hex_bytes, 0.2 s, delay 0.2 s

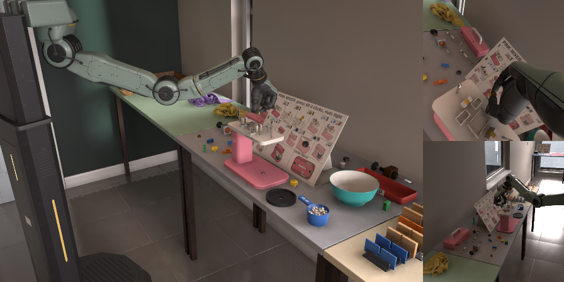R 184 517 1505, -12 99 -9, 66 14 73, 4, tips 23 39 128, 25 70 130, 8 54 76, -14 51 67. Base. Camera 1549, -1 39 92, 100 3 0

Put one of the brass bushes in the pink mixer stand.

6886D47EB7277E37D9FFF800800800800800800800800800800800800800800800
